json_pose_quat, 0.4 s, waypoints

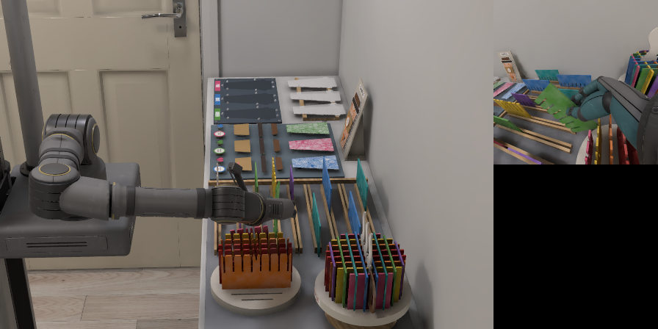R 491 -109 934, -1 80 -60, 100 -5 -8, 0, tips 12 33 104, 18 45 105, 4 45 105. Base. Camera 390 -1490 1811, 2 87 -49, 100 -3 0
{"arm": {"position": [0.491, -0.109, 0.934], "rotation": [0.336, -0.659, -0.603, -0.299], "gripper": 0.000, "thumb": [0.012, 0.033, 0.104], "index": [0.018, 0.045, 0.105], "middle": [0.004, 0.045, 0.105]}, "base": [0.000, 0.000, 0.000]}

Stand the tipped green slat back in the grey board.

{"arm": {"position": [0.491, -0.101, 0.932], "rotation": [0.322, -0.666, -0.609, -0.286], "thumb": [0.012, 0.044, 0.101], "index": [0.017, 0.040, 0.103], "middle": [0.004, 0.040, 0.103]}, "base": [0.000, 0.000, 0.001]}
